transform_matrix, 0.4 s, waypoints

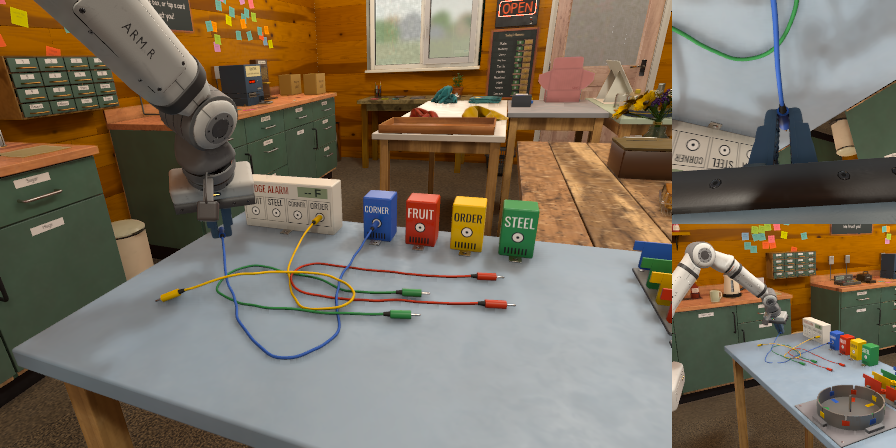R 642 341 71, 30 42 -86, -82 57 0, 9. Camera 290 -189 312, 72 59 -37, 62 -78 -4
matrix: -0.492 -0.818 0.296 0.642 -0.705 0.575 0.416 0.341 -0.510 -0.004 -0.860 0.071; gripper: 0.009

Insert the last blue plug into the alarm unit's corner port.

matrix: -0.759 -0.474 0.447 0.711 -0.410 0.880 0.239 0.323 -0.507 -0.002 -0.862 0.067; gripper: 0.000
